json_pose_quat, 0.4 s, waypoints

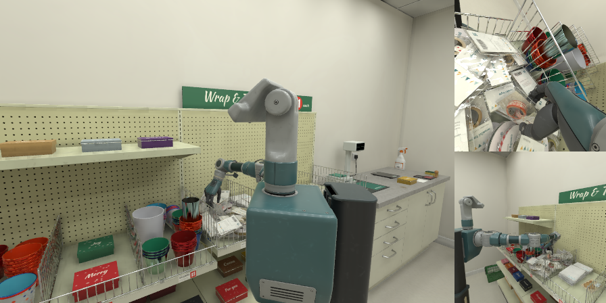R 411 -641 145, 4 -23 -97, 38 91 -19, 46, tips 15 16 124, 24 77 125, 7 77 125, -10 41 66, -21 39 60. Camera 49 501 616, 24 -96 -14, -97 -24 0
{"arm": {"position": [0.411, -0.641, 0.145], "rotation": [0.044, 0.189, 0.975, -0.107], "gripper": 0.046, "thumb": [0.015, 0.016, 0.124], "index": [0.024, 0.077, 0.125], "middle": [0.007, 0.077, 0.125], "ring": [-0.010, 0.041, 0.066], "little": [-0.021, 0.039, 0.060]}}

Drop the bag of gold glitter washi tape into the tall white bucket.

{"arm": {"position": [0.412, -0.625, 0.187], "gripper": 0.053, "thumb": [0.015, 0.012, 0.124], "index": [0.024, 0.081, 0.125], "middle": [0.007, 0.080, 0.125]}}
